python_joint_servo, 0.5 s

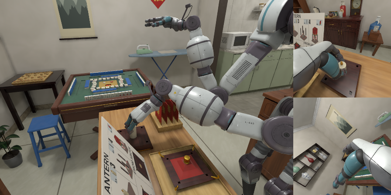R joints 42 3 38 136 -2 -71 68, 593 -559 565, 99 0 -10, 1 -100 10, 119, tips 21 -14 152, 30 130 154, 6 130 155. L joints 56 -2 -56 75 -6 -80 103, 801 -201 100, 29 -35 -89, -77 -63 0, 27, tips 22 -35 153, 30 -82 154, 6 -81 154. Torso joints 539. Camera 888 447 576, -22 -87 -44, -97 26 -3
right.servo_j([0.730, 0.048, 0.655, 2.373, -0.041, -1.241, 1.187])
right.gripper.move(0.119)
right.move_thumb(0.021, -0.014, 0.152)
right.move_index(0.030, 0.130, 0.154)
right.move_middle(0.006, 0.130, 0.155)
left.servo_j([0.980, -0.032, -0.973, 1.302, -0.106, -1.392, 1.806])
left.gripper.move(0.027)
left.move_thumb(0.022, -0.035, 0.153)
left.move_index(0.030, -0.082, 0.154)
left.move_middle(0.006, -0.081, 0.154)
torso.move(0.539)

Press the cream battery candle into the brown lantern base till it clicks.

right.servo_j([0.726, 0.047, 0.656, 2.373, -0.041, -1.239, 1.186])
left.servo_j([0.977, -0.031, -0.972, 1.305, -0.106, -1.391, 1.806])
left.gripper.move(0.029)
left.move_thumb(0.022, -0.033, 0.153)
left.move_index(0.030, -0.083, 0.154)
left.move_middle(0.006, -0.082, 0.154)
